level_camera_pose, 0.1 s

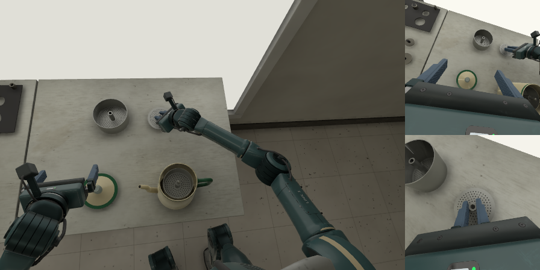R -45 867 419, -50 77 40, 63 0 78, 17. L -243 628 133, -11 74 66, 99 0 16, 110. Base. Camera 899, 13 92 37, 99 -14 0
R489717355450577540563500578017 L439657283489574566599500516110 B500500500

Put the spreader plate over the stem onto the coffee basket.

R490705353450577540563500578000
